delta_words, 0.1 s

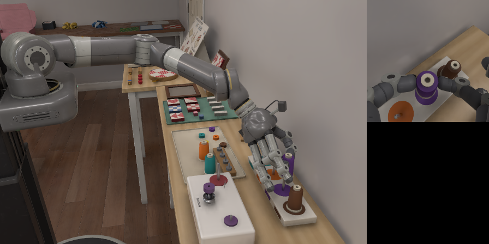R 272 512 735, 60 68 -42, -57 0 -82, 27, tips 0 -28 157, 30 95 176, 0 23 160, -30 98 175. Base. Camera 1485, -2 46 89, 100 4 0

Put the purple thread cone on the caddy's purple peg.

R down 2 away 1 tipaway 0 close 15t500506498i500500500m500488495r500500500 B500500500
